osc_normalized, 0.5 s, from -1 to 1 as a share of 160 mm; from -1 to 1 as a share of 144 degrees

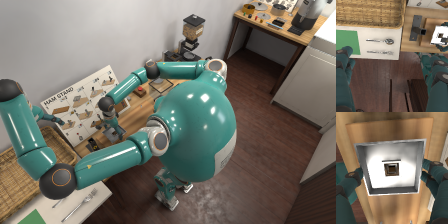R 327 220 88, 0 1 -100, 100 -3 0, 92, tips 0 -56 146, 12 54 147, -12 54 147. L 333 494 380, 0 -1 -100, 0 -100 1, 126, tips 0 75 145, 12 -74 147, -12 -74 147. Base. Camera -272 512 1059, 38 -49 -79, -75 -66 4

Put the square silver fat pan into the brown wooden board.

[-0.003, -0.059, -0.058, 0.000, 0.000, 0.000, -0.23, 0.000, 0.000, 0.000, 0.000, 0.000, 0.000, 0.000, 0.000, 0.000, 0.000, 0.000, 0.000, 0.000, 0.000, 0.000, -1.00, 0.000, 0.000, 0.000, 0.000, 0.000, 0.000, 0.000, 0.000, 0.000, 0.000, 0.000, 0.000]
